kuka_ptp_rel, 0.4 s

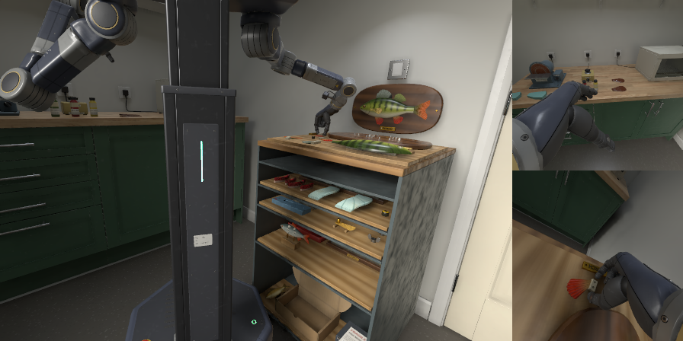R joints 41 85 107 67 -61 -93 -126, 322 -615 889, 1 0 -100, 97 23 1, 18, tips 15 23 125, 15 69 125, 6 44 74, -10 40 66, -21 39 60. L joints 81 54 -33 135 61 -98 62, 400 318 1161, 51 -39 -76, -77 -61 -21, 96, tips 15 12 123, 21 -106 124, 4 -106 125, -13 -107 122, -28 -104 102. Torso joints 590. Base. Camera -756 44 1010, 92 -29 -26, -28 -96 4

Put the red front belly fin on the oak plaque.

R: PTP_REL {A1 0.02, A2 -0.26, A3 0.08, A4 -0.18, A5 0.17, A6 0.18, A7 0.00}
R: GRIP(11.3)
R: SET_thumb({thumb_x 0.0, thumb_y 6.3, thumb_z 0.5})
R: SET_index({index_x 0.2, index_y -3.8, index_z 0.0})
L: PTP_REL {A1 -0.09, A2 0.06, A3 -0.05, A4 -0.01, A5 -0.08, A6 -0.01, A7 0.08}
